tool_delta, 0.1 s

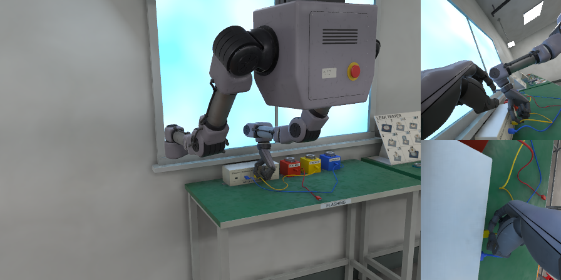R 194 527 1597, -59 80 -10, 79 54 -29, 0, tips 13 39 108, 21 52 110, 5 44 70, -11 41 62, -27 39 55. L 44 354 1523, 78 55 30, -39 80 -46, 9, tips 15 -29 125, 22 -63 125, 5 -43 74, -11 -40 66, -27 -37 59. Base. Camera 555, -1 21 98, 100 4 0

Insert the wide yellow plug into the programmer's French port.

R504495499500500500500t503505498i500495497m500500500r500500500l500500500 L499499500t500499500i500500501m500500500r500500500l500500500 B500500500
